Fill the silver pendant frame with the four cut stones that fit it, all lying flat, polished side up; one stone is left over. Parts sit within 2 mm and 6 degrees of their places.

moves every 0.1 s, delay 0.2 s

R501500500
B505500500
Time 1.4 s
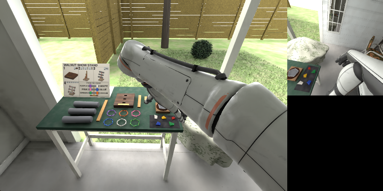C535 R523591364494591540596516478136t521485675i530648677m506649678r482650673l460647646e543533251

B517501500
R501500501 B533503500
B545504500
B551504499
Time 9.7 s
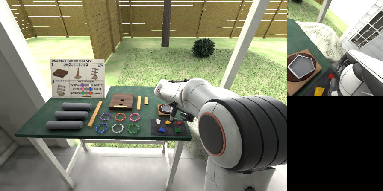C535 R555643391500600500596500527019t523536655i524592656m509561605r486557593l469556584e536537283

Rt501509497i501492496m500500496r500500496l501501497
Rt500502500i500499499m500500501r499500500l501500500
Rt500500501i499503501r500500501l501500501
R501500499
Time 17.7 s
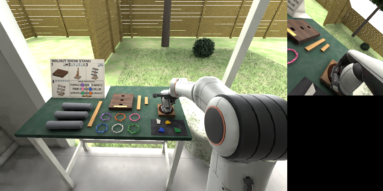C535 R535642415500600500495500600000t524557655i526575657m509562605r486557594l470555584e540538287

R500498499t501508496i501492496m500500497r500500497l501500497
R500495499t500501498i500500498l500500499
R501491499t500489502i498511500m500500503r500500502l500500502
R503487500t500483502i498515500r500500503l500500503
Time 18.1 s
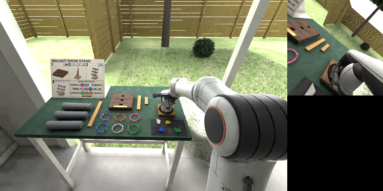C535 R535642415500600500495500600000t524558654i527574656m509562601r486557590l470556581e540538286

R506484502t500484502i498516501m499500503r500500503
R513486505i499510501l500500502
R520490508
R519495507t500499499m500500501
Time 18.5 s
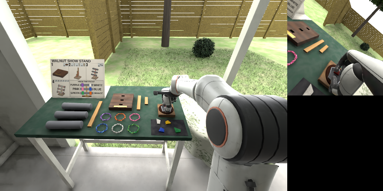C535 R536636416500600500495500600013t524542656i525590656m509562604r486557593l470556584e540538286

R513498505
R507499502
R502499500500500500500
hold
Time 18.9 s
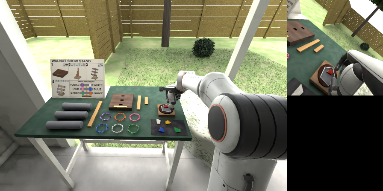C535 R543635419500600500495500600016t524540655i525593657m509562605r486557593l470556585e542539288

hold
hold
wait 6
R498499500500501500500t500501500i500499500
R496499503500502500500
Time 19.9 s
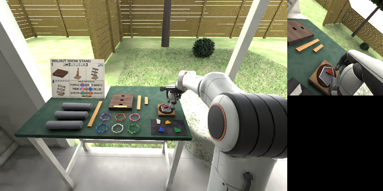C535 R543635419500600500495500600016t524540654i525593657m509562606r486557593l470556585e542539288

R494499505501503500500
R494500505501503500500
R496500503501503500500
R498501501501503500500
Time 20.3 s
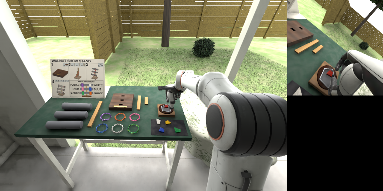C535 R541635421500600500498500600015t524541654i525592657m509562606r486557593l470556585e541539289

hold
hold
hold
hold
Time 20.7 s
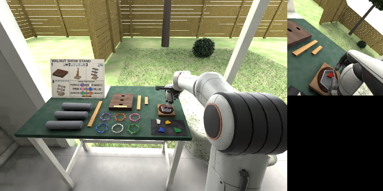C535 R540635421500600501501499600015t524541654i525592657m509562606r486557593l470556585e541539290

hold
R501502499
R501507500500500499500
R501510501
R500511502
R501509501
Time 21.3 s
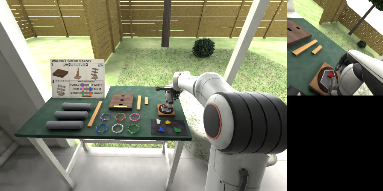C535 R540638422501600501501499600015t524541654i525592657m509562606r486557593l470556585e541540291

R501507499
R501503498
hold
R500499499
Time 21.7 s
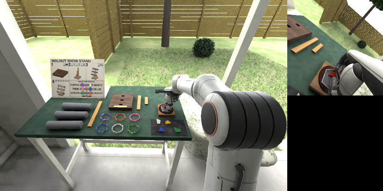C535 R541642422501600501501499600015t524541654i525592657m509562606r486557593l470556585e541540292

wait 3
Ri499500500
hold
hold
Rt500505500i501495500
R500500500
Ri501495500
Rt500502500i500495500
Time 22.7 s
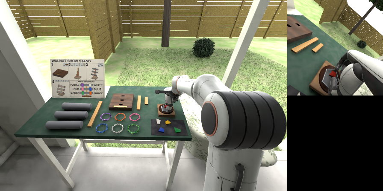C535 R541642422501600501501499600011t524543655i525590657m509562605r486557593l470556585e541540293

Rt500502500i500495500
Rt500502500i500495500
Rt500503500i501495500
Rt500504500i501495500
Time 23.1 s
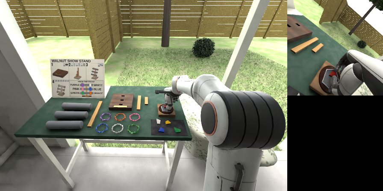C535 R540642423501600501501499600005t525547655i525584657m509562605r486557593l470556585e541540293

Rt500501499i500498499
Rt500505497i500495497m500500496r500500497l501500497
Rt501508496i501492495r500500496
Rt501509496m500500495r500500496l501501496
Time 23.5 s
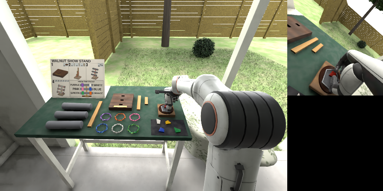C535 R540642423501600501501499600004t524547655i525583657m509562605r486557593l470556584e541540293

Rt501510496i502490495m500500495r500500496l501501496
Rr500500496
Rm500500496r500501496l500501497
Rm500500496r500501496l500501497
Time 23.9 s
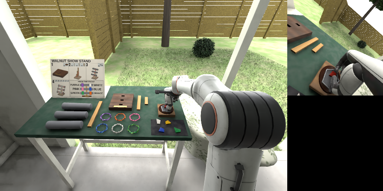C535 R540642423501600501501499600004t524547655i526583657m509562598r486557587l470557579e541540293

hold
Rm500500496r499501496l500501497
Rm500500496r499501496l500501497
R501498499
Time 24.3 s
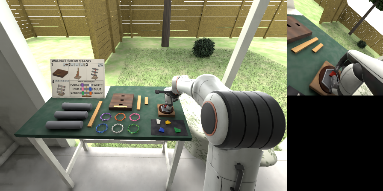C535 R540642423501600501501499600004t525547655i526583657m509562594r486558583l470558576e541540293

R501496499m500501497r500502498l500501498
R500493499500496500500
R500491499500491500500
R500491498500486500500
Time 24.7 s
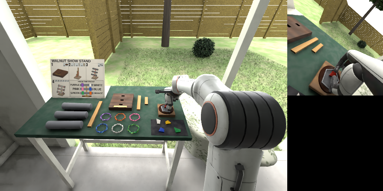C535 R541641423501600501499499600004t525547655i526583657m509563589r486560580l469560573e541540292

R499493498500483501500
R499495498500483501500
R498497497500482501500
R498498497500482501500
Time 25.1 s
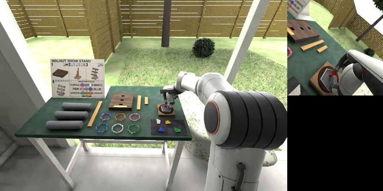C535 R540638422501600501473499596004t525547655i526583657m509563589r486560580l469560573e543541293

R498499497500482501500
R497499497499482501500
R497498496500482501500
R498499496500482501500
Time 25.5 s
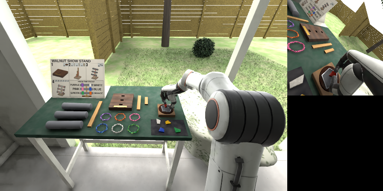C535 R539638421501600501450500587004t525547655i526583657m509563589r486560580l469560573e545543297

R498500497499482501500
R498500497499483501500
R498500497499483501500
R498499497499482501500
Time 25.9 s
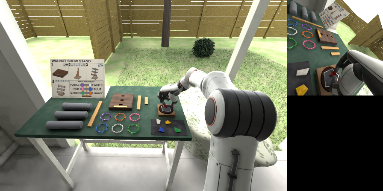C535 R537638420501600501429500570004t525547655i526583657m509563589r486560580l469560573e547545302

R498499497499482500500
R498499496500482500500
R497499496500482501500
R497500497499482501500
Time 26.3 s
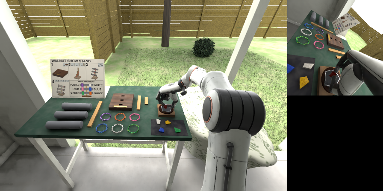C535 R536638419501600502413500548004t525547655i526583657m509563589r486560580l469560573e549549307

R497500497498482500500
R498500497499483500500
R498500497499483500500
R497501496499482500500
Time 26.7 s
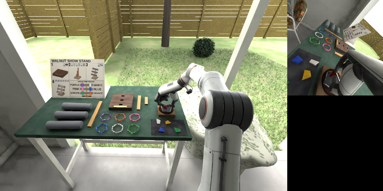C535 R535638418501600502403500523004t525547655i526583657m509563589r486560580l469560573e550555314

R497502497499482500500
R498503497499484500500
R499503498498487500500
R500502498498491500500
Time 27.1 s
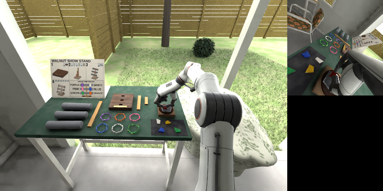C535 R534639417500600502400500497004t525547655i526583657m509563589r486560580l469560573e550561321

R500501499
R500501499
hold
hold
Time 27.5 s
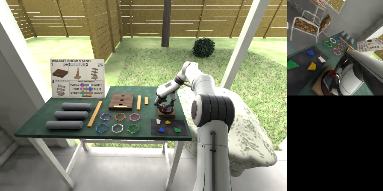C535 R534639416500600501401500488004t525547655i526583657m509563589r486560580l469560573e550564324

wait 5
R500500499
R501502498501502500500
R501503498
R501502499
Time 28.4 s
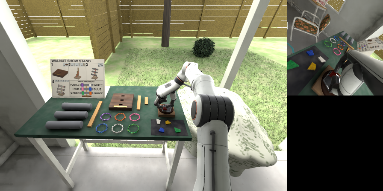C535 R534640416500600501401500490004t525547655i526583657m509563589r486560580l469560573e550564323

R500502499
R500503499
R499502498
R498500497
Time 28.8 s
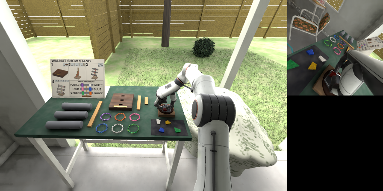C535 R534642416500600501400500490004t525547655i526583657m509563589r486560580l469560573e550564323

Rt501511495i501491496m500501500r499501499
hold
hold
Rt501505498i501496498
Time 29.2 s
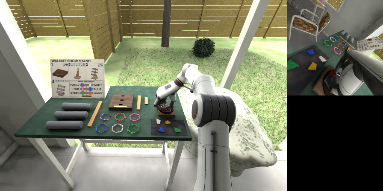C535 R533642416500600501400500490005t524547655i525582657m509564589r485561579l469560572e550563322

Rt501500500i500499500m500499500r501500500
Rt500499500i500501500
Rt500498500i500502500
R500500499t500497500i500503500
Rt500498500r499500500
Rt500501500i499502500
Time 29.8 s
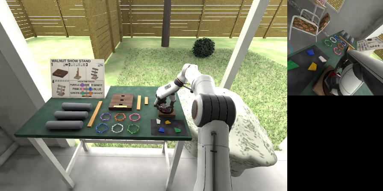C535 R533642416500600501400500490006t524545655i526583657m509563589r486561579l469560572e550563323

Ri499502500m500499505r499499502l501498503
Rm500499508r500499505l500498505
Ri500501500m500498510r500499505l501496505
Rm500500508l501497504
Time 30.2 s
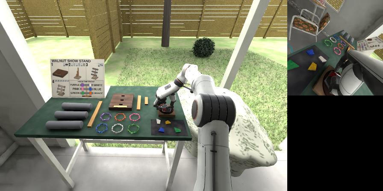C535 R533642416500600501400500490007t524545655i525586657m509562594r486559582l469558575e550563323

Rm500500503r500499503l501498503
Rm500501502
R500497499t500495499i499505499m500500502r500500503l501500502
R500494499t500490500i499511499m500500503r500500503l501500502
